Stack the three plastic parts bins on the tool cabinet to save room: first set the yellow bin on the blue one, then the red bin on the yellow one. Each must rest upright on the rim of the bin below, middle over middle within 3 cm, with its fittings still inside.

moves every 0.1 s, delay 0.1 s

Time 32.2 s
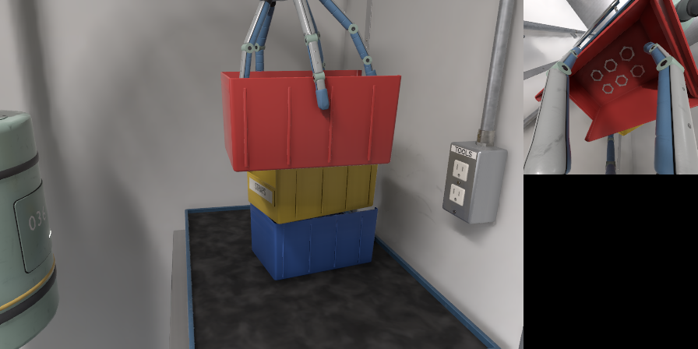C516 R517513410517598503484500599165t500408696i595469692m551570694r449571694l405469692e455416404

hold
R503499510500498501500
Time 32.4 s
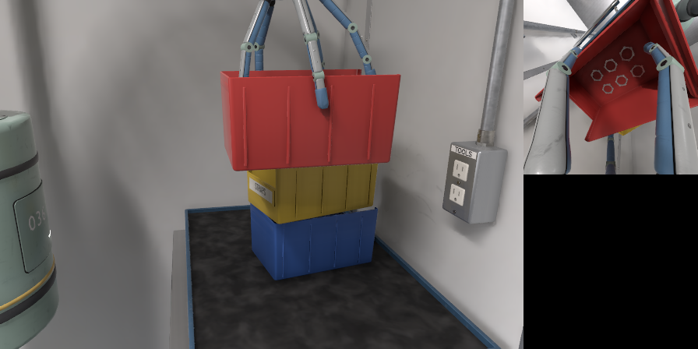C516 R517513411518598503484500599165t500408696i595469692m551570694r449571694l405469692e455416404

R505499523500497501500
R508500537499496500500
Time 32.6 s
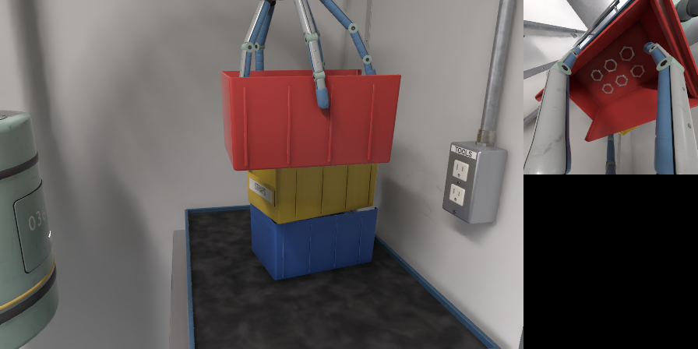C516 R518513413517599503482500598165t500408696i595469692m551570694r449571694l405469692e457417407

R510500547499495500500
R511500554499495500500
